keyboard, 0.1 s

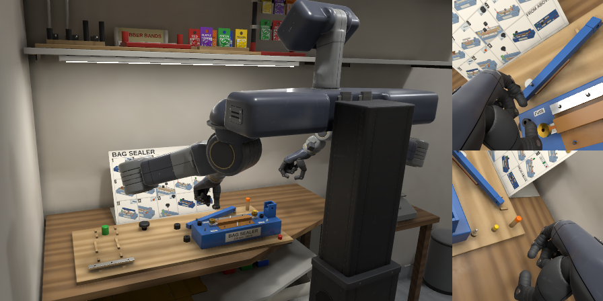R 279 477 1427, 0 100 0, -88 -1 47, 10, tips 17 30 107, 18 65 108, 7 44 74, -10 40 66, -22 39 60. L -38 528 1229, 4 99 -10, 55 -11 -83, 13, tips 18 -27 107, 17 -66 108, 6 -43 74, -10 -40 66, -21 -39 60. Base. Camera 657, 1 25 97, 100 -3 0

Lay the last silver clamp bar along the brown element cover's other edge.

R> d6 s1 e1 B 0 0 0.7
